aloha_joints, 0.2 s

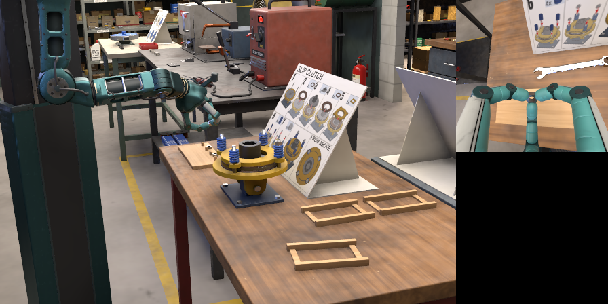R joints -69 -13 106 58 -43 94, 145 392 106, 9 59 -80, 52 -72 -46, 13, tips 0 -15 136, 13 7 136, -13 7 135. Torso joints 824. Base. Camera 1456 -641 529, -74 61 -29, 65 76 -4
[-1.196, -0.225, 1.858, 1.009, -0.757, 1.635, 0.09, 0.000, -0.015, 0.136, 0.013, 0.007, 0.136, -0.013, 0.007, 0.135, 0.824, 0.000, 0.000, 0.000]

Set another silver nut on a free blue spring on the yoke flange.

[-1.033, -0.233, 1.895, 1.090, -0.868, 1.411, 0.00, 0.000, -0.012, 0.134, 0.009, 0.005, 0.133, -0.009, 0.005, 0.133, 0.824, 0.000, 0.000, 0.000]
